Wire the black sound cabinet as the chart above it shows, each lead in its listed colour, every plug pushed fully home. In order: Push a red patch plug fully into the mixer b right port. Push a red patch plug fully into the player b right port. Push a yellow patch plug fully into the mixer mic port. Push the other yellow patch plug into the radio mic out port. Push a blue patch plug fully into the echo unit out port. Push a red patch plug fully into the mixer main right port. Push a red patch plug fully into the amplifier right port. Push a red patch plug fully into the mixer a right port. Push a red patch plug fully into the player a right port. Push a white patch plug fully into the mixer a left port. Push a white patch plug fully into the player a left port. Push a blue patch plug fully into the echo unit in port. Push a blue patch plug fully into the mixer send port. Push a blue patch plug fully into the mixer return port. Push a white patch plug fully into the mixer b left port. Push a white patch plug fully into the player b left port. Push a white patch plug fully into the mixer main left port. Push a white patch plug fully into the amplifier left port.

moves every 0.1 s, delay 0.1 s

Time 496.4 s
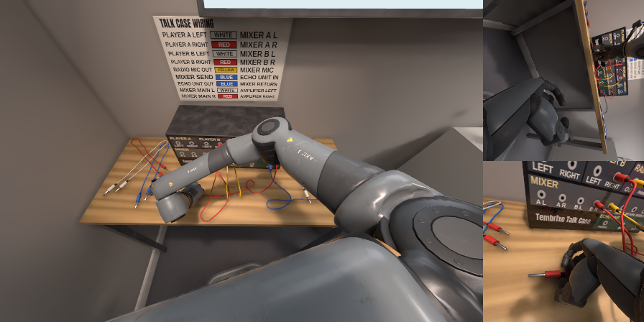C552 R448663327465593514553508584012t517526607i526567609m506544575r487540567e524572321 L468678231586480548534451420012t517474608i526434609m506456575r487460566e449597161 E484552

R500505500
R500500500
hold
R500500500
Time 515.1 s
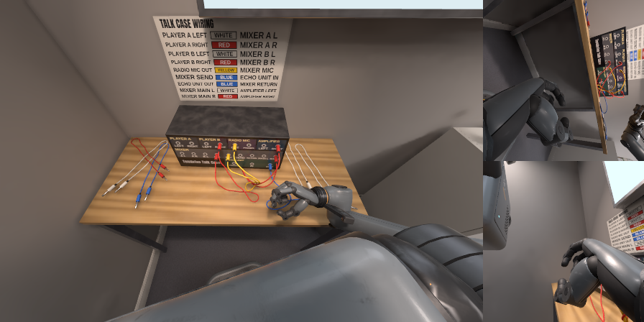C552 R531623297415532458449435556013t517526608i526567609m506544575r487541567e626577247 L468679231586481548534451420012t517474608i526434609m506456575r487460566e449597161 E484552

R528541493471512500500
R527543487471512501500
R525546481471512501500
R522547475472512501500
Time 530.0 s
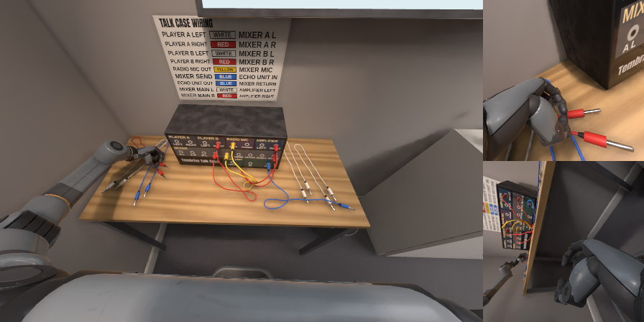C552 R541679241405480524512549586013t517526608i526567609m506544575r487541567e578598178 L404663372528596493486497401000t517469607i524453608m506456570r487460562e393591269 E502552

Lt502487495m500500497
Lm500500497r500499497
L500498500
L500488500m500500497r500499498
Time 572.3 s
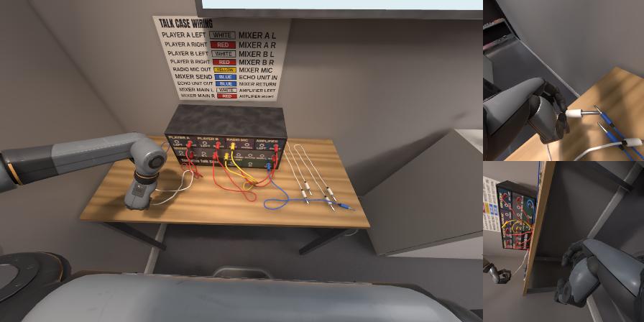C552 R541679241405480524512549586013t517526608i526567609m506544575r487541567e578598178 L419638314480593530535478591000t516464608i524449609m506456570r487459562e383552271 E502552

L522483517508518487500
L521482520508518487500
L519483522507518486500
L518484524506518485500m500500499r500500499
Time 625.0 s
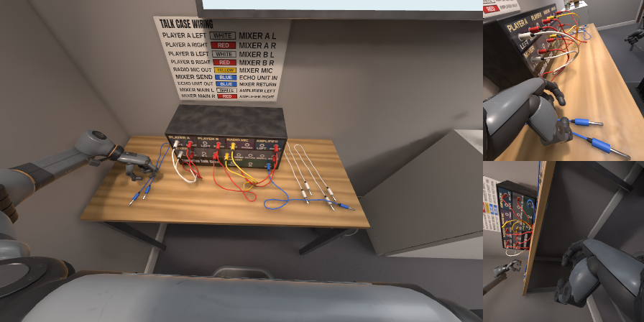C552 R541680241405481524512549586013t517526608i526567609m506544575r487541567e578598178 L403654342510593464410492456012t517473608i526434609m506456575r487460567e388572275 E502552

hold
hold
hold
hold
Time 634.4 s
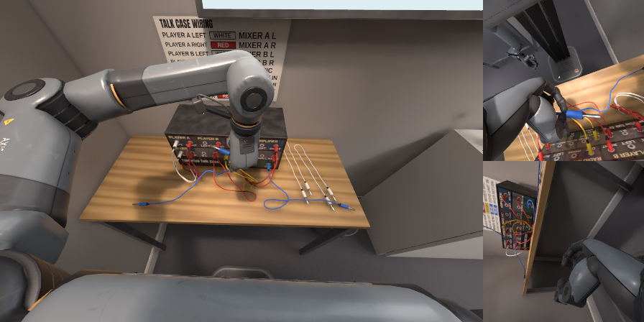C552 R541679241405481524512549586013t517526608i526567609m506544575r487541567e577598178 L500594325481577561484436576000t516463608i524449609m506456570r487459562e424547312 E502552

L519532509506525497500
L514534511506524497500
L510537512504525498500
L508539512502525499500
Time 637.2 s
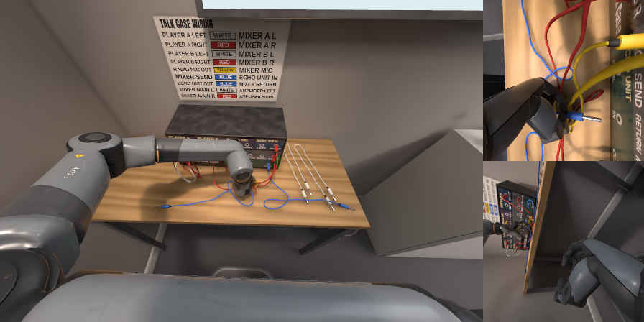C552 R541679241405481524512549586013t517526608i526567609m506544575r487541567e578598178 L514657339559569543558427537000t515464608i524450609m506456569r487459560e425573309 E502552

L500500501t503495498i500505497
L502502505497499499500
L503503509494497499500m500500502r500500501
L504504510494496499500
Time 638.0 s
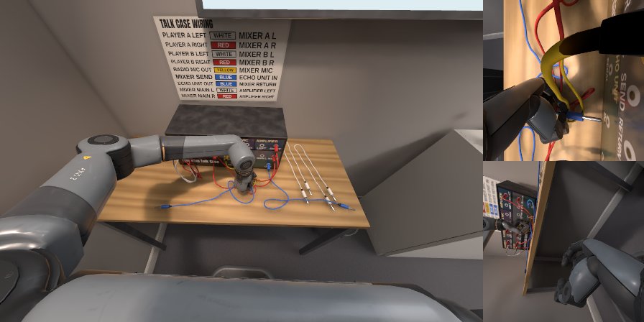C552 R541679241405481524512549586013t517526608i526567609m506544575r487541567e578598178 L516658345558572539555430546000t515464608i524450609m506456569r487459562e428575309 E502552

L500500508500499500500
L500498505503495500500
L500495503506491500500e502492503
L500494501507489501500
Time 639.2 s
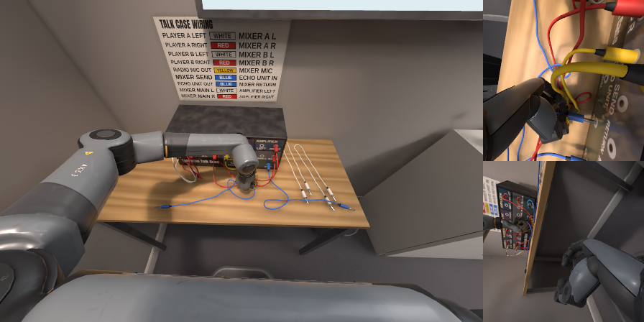C552 R541680241405480524512549586013t517526608i526567609m506544575r487541567e577598178 L515656348548568555548427548000t515464608i524450609m506456564r487458558e430572311 E502552

L500500509
L500499511
L500499513500499500500t504492496i500507495
L501500513t504491496i499509495
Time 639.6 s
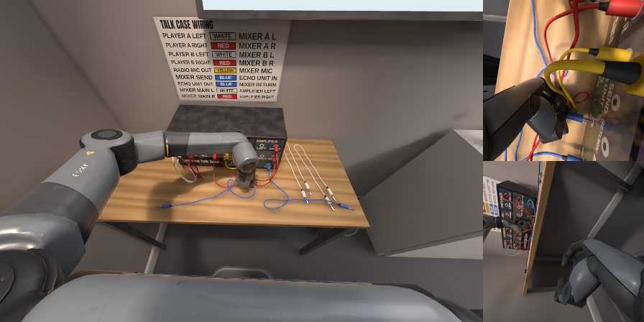C552 R541680241405480524512549586013t517526608i526567609m506544575r487541567e578598179 L515655351548568555548427548000t514463608i524449609m506455564r486457556e431572312 E502552

L501501510t504490495i499510494
L500500513t504489495i499511494
L500500515t505488494i499512493
L501501515
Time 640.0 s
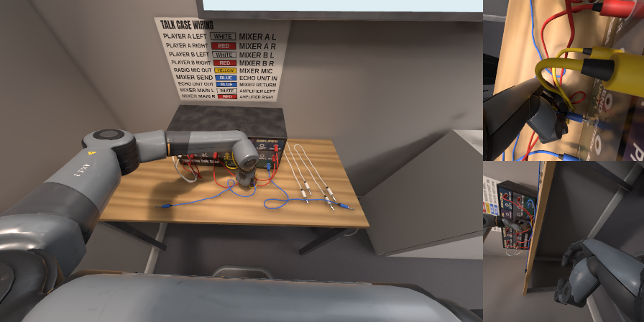C552 R541680241405480524512549586013t517526608i526567609m506544575r487541567e578598180 L515656353548569555548427549000t514462607i524449609m506455564r486457556e432573312 E502552

L501501515
L500501515
L500500515502499500500
L500501512
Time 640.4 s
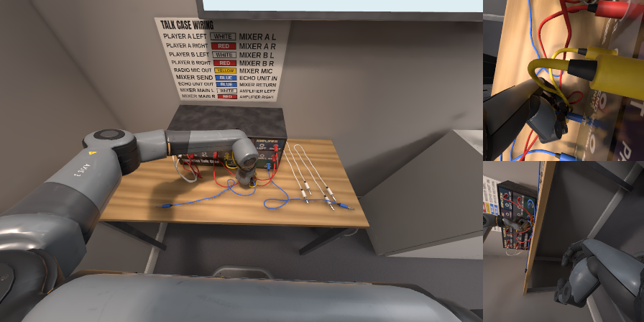C552 R541680241405480524512549586013t517526608i526567609m506544575r487541567e578598179 L515655354547568556548427549000t514462607i524449609m506455564r486457556e432573312 E502552

L500501510
L500501511
L500500513
hold
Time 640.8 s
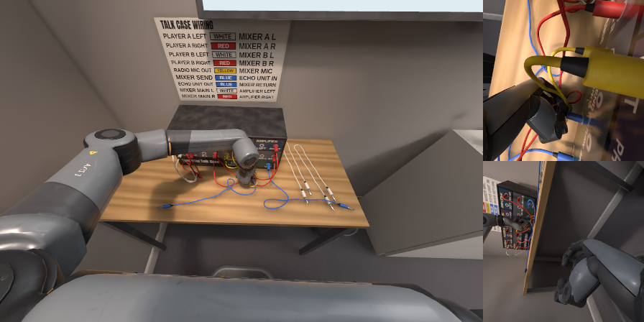C552 R541680241405480524512549586013t517526608i526567609m506544575r487541567e578598180 L515655355547568556548427549000t514462607i524449609m506455564r486457556e432573312 E502552

L500500512501499499500
L500500513
L499500514
hold
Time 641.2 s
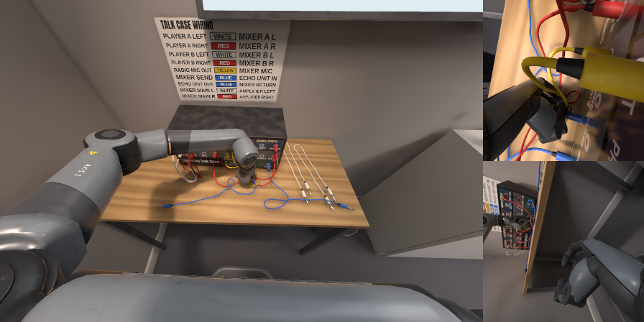C552 R541680241405480524512549586013t517526608i526567609m506544575r487541567e578598180 L515655356547568557547427549000t513462607i524448609m506455564r486457556e432573313 E502552

L500501515
hold
hold
hold
L499502503500500500500t505491496i499510494m500500501r500500501
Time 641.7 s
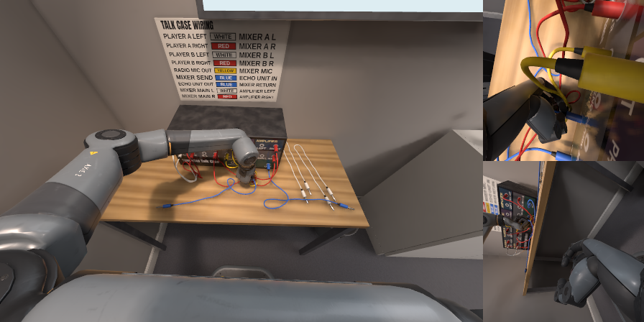C552 R541680241405480524512549586013t517526608i526567609m506544575r487541567e578598180 L515655356547568557547427549000t513462607i524448608m506455564r486457556e433573313 E502552

L498501503501500500500t505499499i500501498m500501505r500502504
Lt503508501i501489500m500499507r500500506
Lt503511501i502485501m500501509r500502508
Lt503512501i501484501m500500507r500502508
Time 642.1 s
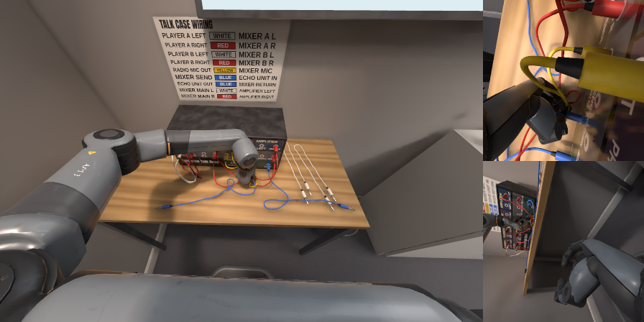C552 R541680241405480524512549586013t517526608i526567609m506544575r487541567e577598179 L515655354547567557547426549000t514465607i525444608m506455569r487458561e432573311 E502552

L497499502t504511502i501489501r500501507
L491491496t506510502i501493500m500500502r500500505
L486483485t503504500r500500501
L485476469498499503500t500498499r500500498
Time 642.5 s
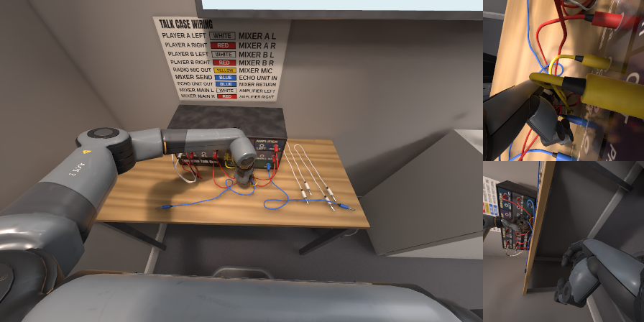C552 R541680240405480524512549586013t517526608i526567609m506544575r487541567e577598178 L512653353547567557547426549017t518477608i526430609m506456575r487460569e430571311 E502552

L487471458497499506500i500502500
L495462460495499508500t499497500i500504500
L503451468494499509500
L511443479494499509500i500503500
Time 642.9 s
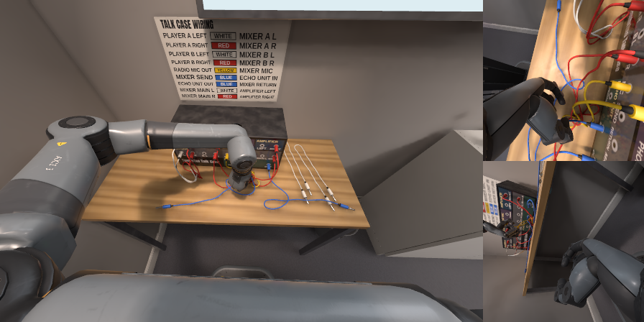C552 R541680241405480524512549586013t517526608i526567609m506544575r487541567e578598179 L508638337540574554552433553014t517474607i526432609m506456575r487460567e424564311 E502552

L516440488494499509500
L519440493494499509500
L520441496494499509500
L518447498494499508500
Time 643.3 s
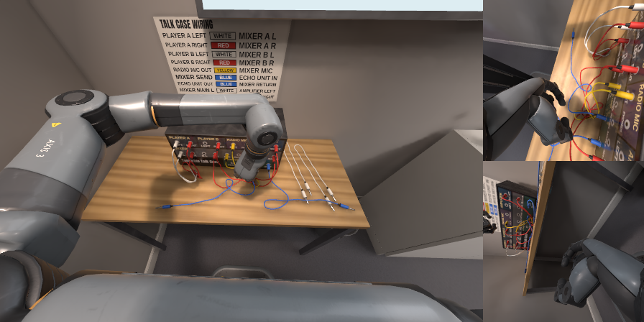C552 R541680241405480524512549586013t517526608i526567609m506544575r487541567e578598179 L515610332528583548560446559012t517474608i526434609m506456575r487460567e435550316 E502552

L515455499495500506500
L512464499497500505500e521475501
L509474499498500504500e516473499
L505486499e510484499
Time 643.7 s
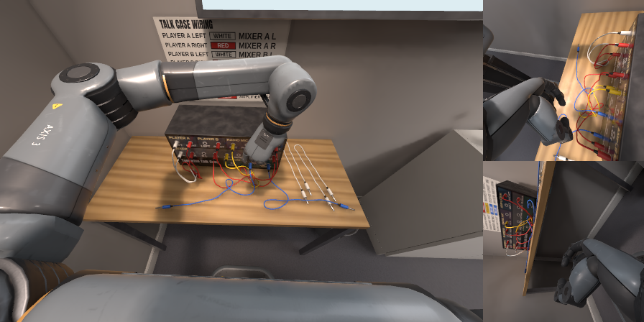C552 R541680241405480524512549586013t517526608i526567609m506544575r487541567e577598178 L519596332521588543564454562012t517474608i526434609m506456575r487460567e443542316 E502552

Le501494499
hold
hold
L502516497498496498500
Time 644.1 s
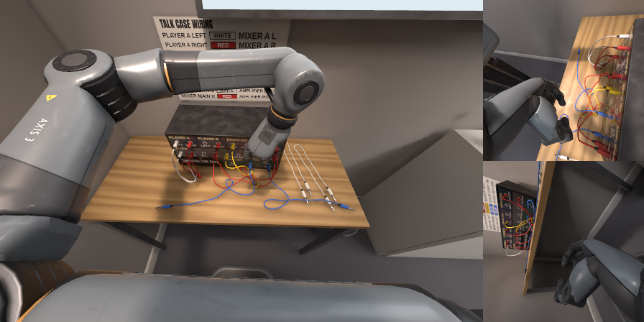C552 R541680241405480524512549586013t517526608i526567609m506544575r487541567e578598178 L520594331520588543564455562012t517474608i526434609m506456575r487460567e445537316 E502552

L506534493496492497500
L508550489494489497500
L508559484492487496500
L509564477491485495500
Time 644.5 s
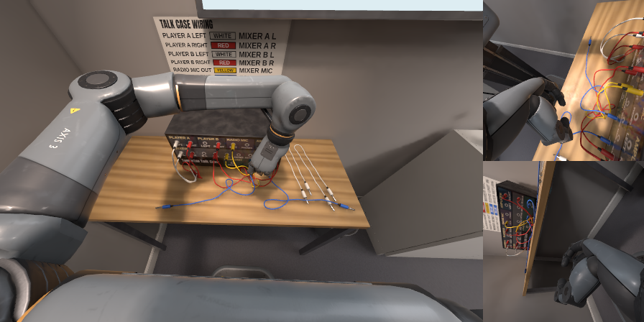C552 R541680241405481524512549586013t517526608i526567609m506544575r487541567e577598178 L522610328518590539554457573012t517474608i526434609m506456575r487460567e446545317 E502552

L509565470490484495500
L510562464489484496500
L511559460488483496500
L512556455487482496500
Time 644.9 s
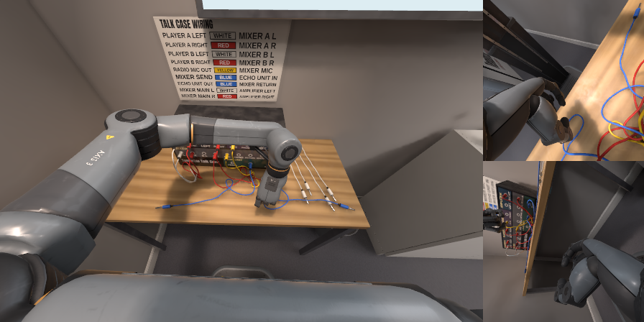C552 R541680241405481524512549586013t517526608i526567609m506544575r487541567e578598178 L527640311515595527529469591012t517474608i526434609m506456575r487460567e448568315 E502552

L512552451487481497500
L514547446485480497500
L516541443484479498500
L519534440483478498500
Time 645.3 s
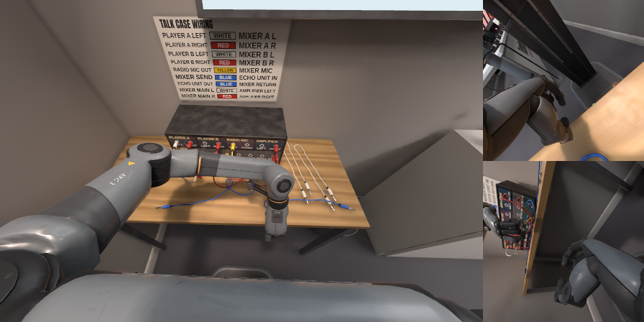C552 R541680241405481524512549586013t517526608i526567609m506544575r487541567e578598178 L534661288513599510499490599012t517474608i526434609m506456575r487460567e449587308 E502552

L521528437481477499500
L523519439480476500500
L525511443479476500500
L526504448478477501500
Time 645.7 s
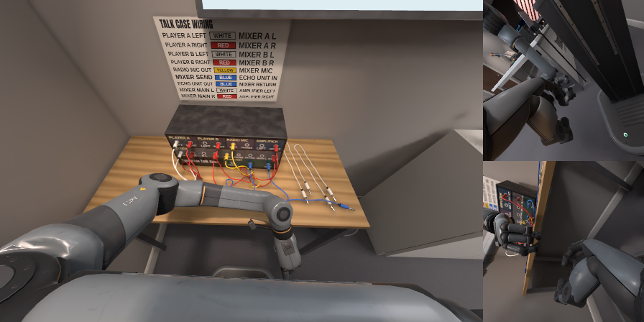C552 R541680241405481524512549586013t517526608i526567609m506544575r487541567e577598178 L542669264512599489469514594012t517474608i526434609m506456575r487460567e450599299 E502552

L527498453477478501500
L528492460477478502500
L528488467477478503500
L527484475477479503500
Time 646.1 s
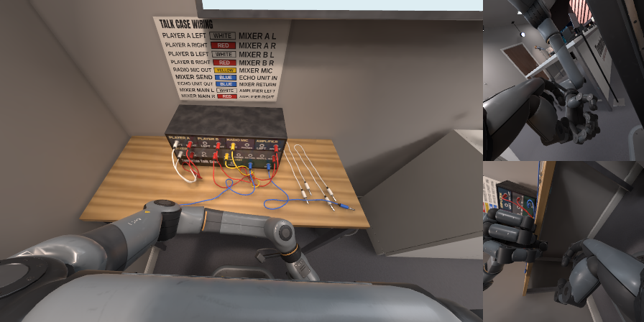C552 R541680241405481524512549586013t517526608i526567609m506544575r487541567e577598178 L555667244517591461440541569012t517474608i526434609m506456575r487460567e451612286 E502552

L526482482476479503500
L524481489476480503500e499517467
L523481495475481503500
L520481502475481503500
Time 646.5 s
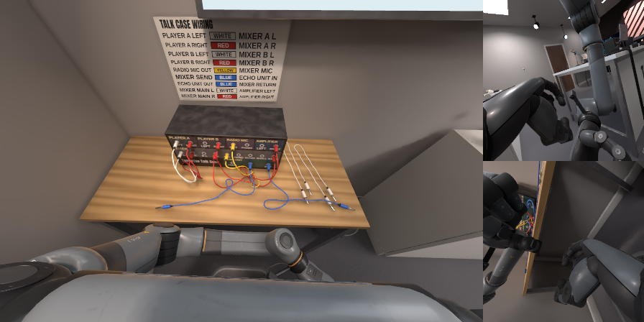C552 R541680241405481524512549586013t517526608i526567609m506544575r487541567e578598179 L567657237530570435421556525012t517474608i526434609m506456575r487460567e451621270 E502552

L517482509474481503500
L513485515474482502500
L509487520474482501500
L503490525474482501500
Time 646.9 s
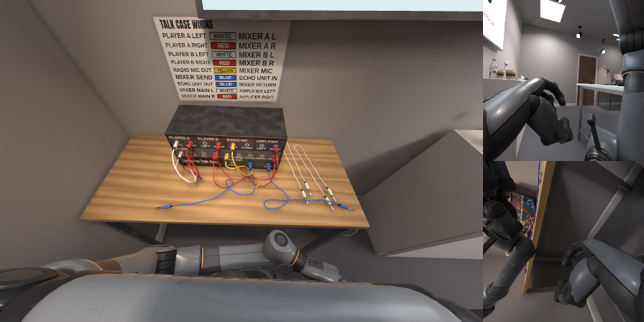C552 R541680241405481524512549586013t517526608i526567609m506544575r487541567e577598179 L573650241544547424418555486012t517474608i526434609m506456575r487460567e451624261 E502552

L498494528474483501500
L492499531474483500500
L485504534474482500500
L477510534474482499500
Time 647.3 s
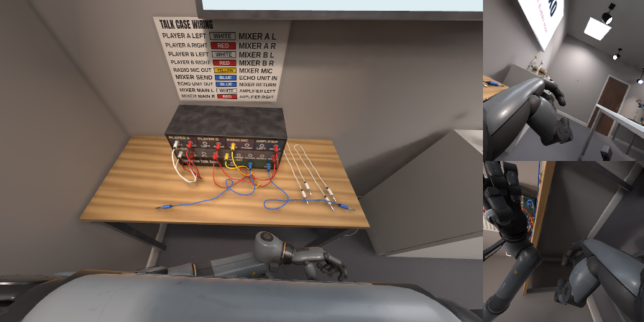C552 R541680241405481524512549586013t517526608i526567609m506544575r487541567e577598179 L572648255564517425426540446012t517474608i526434609m506456575r487460567e448627249 E502552

L469514533474482498500
L459520530475481498500e486499462
L451525527475480498500e485496459
L442530520476481498500e483493459
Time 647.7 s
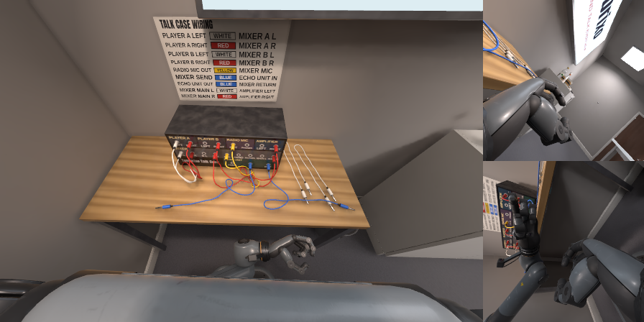C552 R541680241405480524512549586013t517526608i526567609m506544575r487541567e577598178 L558654269583490444446515417012t517474608i526434609m506456575r487460567e442627235 E502552

L436532512478481498500
L433531503481482499500
L431530495483483499500
L432526487485485500500
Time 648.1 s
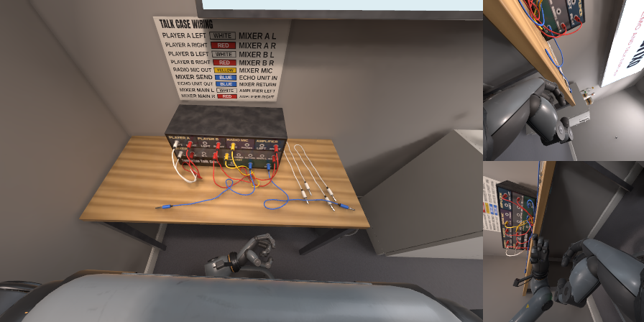C552 R541680241405481524512549586013t517526608i526567609m506544575r487541567e578598178 L527668274594474478474484405012t517474608i526434609m506456575r487460567e432621214 E502552

L432523479487486500500
L433519473488487501500e484477466
L434517467488488502500e485475467
L438512462489490502500e484473470
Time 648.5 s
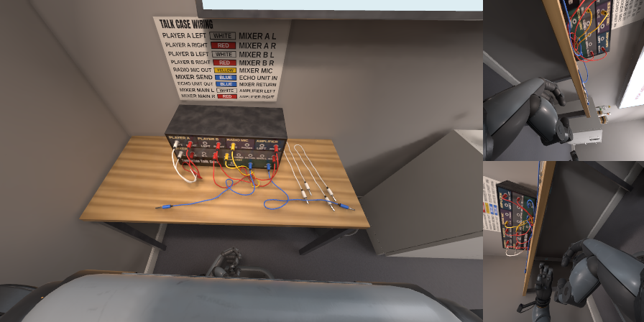C552 R541680241405481524512549586013t517526608i526567609m506544575r487541567e578598178 L502676266597474499491468406012t517474608i526434609m506456575r487460567e426614203 E502552

L442507460491491502500e485473474
L449502463492493501500e487474478
L458499467494495501500
L468498472495496501500
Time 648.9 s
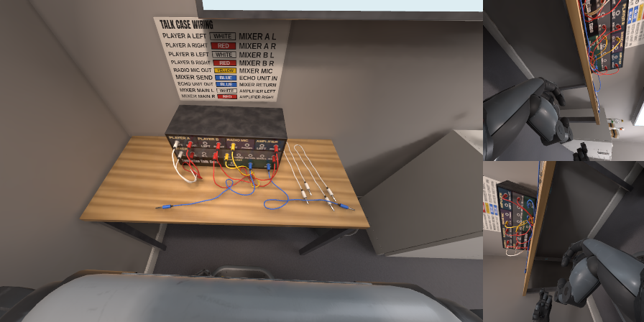C552 R541680241405480524512549586013t517526608i526567609m506544575r487541567e578598179 L478680250596478515503455411012t517474608i526434609m506456575r487460567e420602192 E502552

L477498479496497501500
L487499488
hold
hold
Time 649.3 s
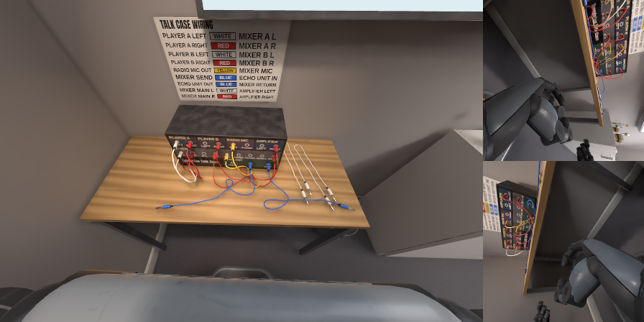C552 R541680241405480524512549586013t517526608i526567609m506544575r487541567e578598179 L469679242596480519507451413012t517474608i526434609m506456575r487460567e417596187 E502552

hold
hold
B498500507
B495500518
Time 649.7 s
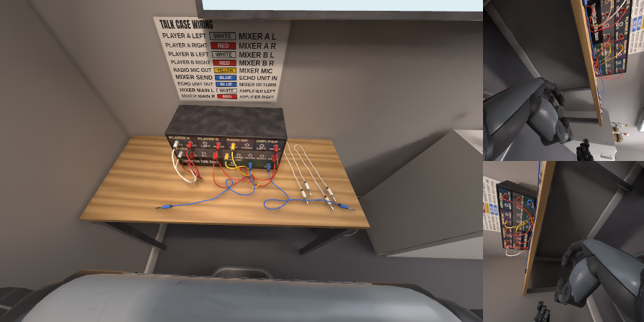C552 R541680241405481524512549586013t517526608i526567609m506544575r487541567e577598179 L470679242596480519507451413012t517474608i526434609m506456575r487460567e417596187 E502552

B492500533
B490500545
B487499556
B484499565
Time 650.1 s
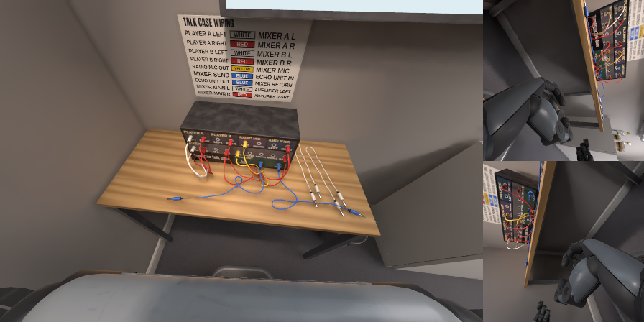C552 R541680241405481524512549586013t517526608i526567609m506544575r487541567e577598178 L470679242596480519507451413012t517474608i526434609m506456575r487460567e416596190 E502552

R500500500 B483499570
L500499499 B482499574
B481499577
L500500500 B481499577
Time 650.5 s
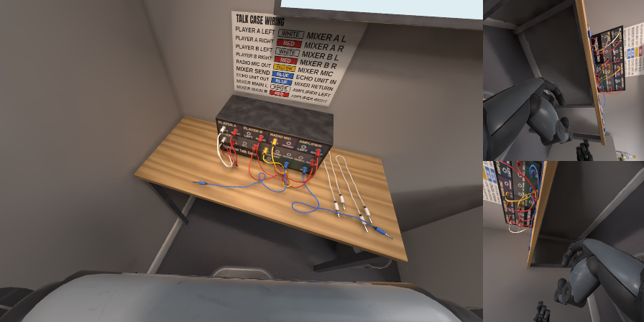C552 R541680241405481524512549586013t517526608i526567609m506544575r487541567e578598179 L470679242596480519507451413012t517474608i526434609m506456575r487460567e417596187 E502552

B482499574
B483499569
B485499561
B488499550
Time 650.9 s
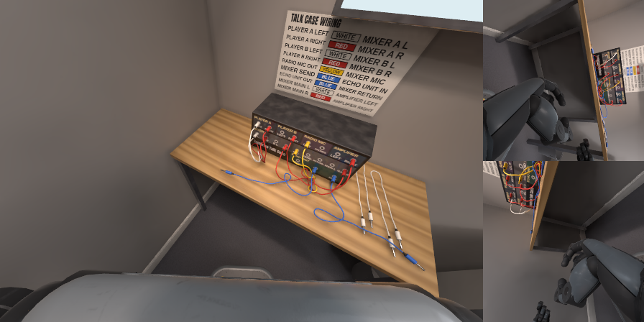C552 R541680241405481524512549586013t517526608i526567609m506544575r487541567e577598178 L470679242596480519507451413012t517474608i526434609m506456575r487460567e416596190 E502552

B491499539
B493499526
B496500513
hold
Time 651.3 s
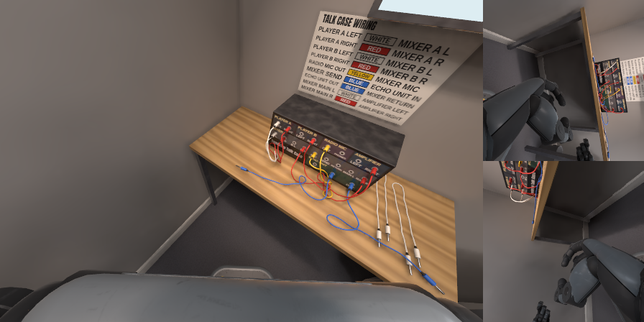C552 R541680241405480524512549586013t517526608i526567609m506544575r487541567e577598179 L469679242596480519507451413012t517474608i526434609m506456575r487460567e417596187 E502552

hold
B500500500
E490500
E464500
